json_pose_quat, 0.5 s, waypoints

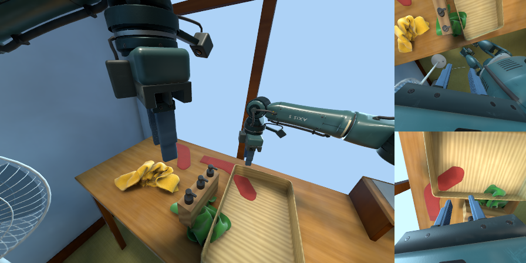R 512 -252 213, 1 -1 -100, -96 30 -1, 39. L 297 23 436, 0 -2 -100, -91 -41 1, 39. Base. Camera 121 -10 546, 88 -9 -46, -11 -99 0
{"right": {"position": [0.512, -0.252, 0.213], "rotation": [0.000, -0.593, 0.805, -0.004], "gripper": 0.039}, "left": {"position": [0.297, 0.023, 0.436], "rotation": [0.008, 0.839, -0.545, 0.003], "gripper": 0.039}, "base": [0.000, 0.000, 0.000]}

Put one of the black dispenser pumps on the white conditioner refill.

{"right": {"rotation": [0.001, -0.593, 0.805, -0.005]}, "left": {"position": [0.297, 0.023, 0.437], "rotation": [0.007, 0.839, -0.545, 0.004]}, "base": [0.028, 0.045, 0.136]}
